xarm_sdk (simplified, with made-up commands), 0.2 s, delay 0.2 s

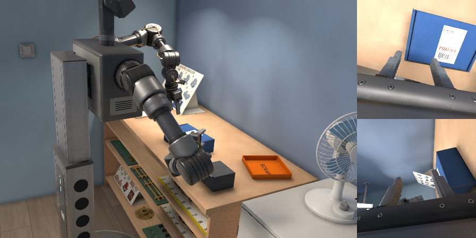R 435 -201 955, 85 53 0, 0 0 -100, 60. L 470 106 983, 20 0 -98, 2 -100 0, 60. Base. Camera -500 -1391 1629, 52 77 -36, 84 -54 6
right.set_servo_cartesian([434.5, -201.3, 955.2, -90.1, -0.2, -58.0])
right.set_gripper_position(464)
left.set_servo_cartesian([470.3, 105.7, 982.8, 180.0, -11.7, 1.3])
left.set_gripper_position(464)
base.move(0.0, 0.0, 0.0)

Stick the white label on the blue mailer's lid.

finish()
